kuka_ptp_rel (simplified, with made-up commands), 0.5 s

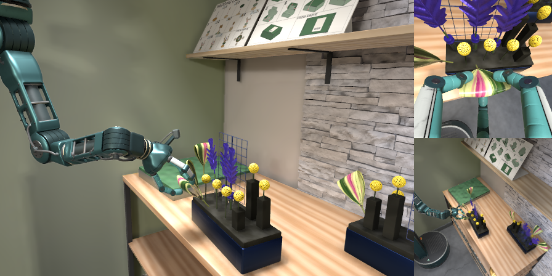R joints 58 18 89 64 -86 62, 483 -344 181, 66 -26 -70, -55 -80 -22, 41, tips 0 -29 151, 25 14 151, -25 15 151. Torso joints 826. Base. Camera 111 -1055 489, 52 83 -21, 85 -53 1

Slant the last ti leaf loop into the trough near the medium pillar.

PTP_REL {A1 0.35, A2 -4.16, A3 16.86, A4 -0.36, A5 -8.67, A6 6.65}
GRIP(59.1)
SET_thumb({thumb_x 0.0, thumb_y -2.7, thumb_z 0.8})
SET_index({index_x 2.1, index_y 0.6, index_z 1.4})
SET_middle({middle_x -0.9, middle_y 1.4, middle_z 1.3})
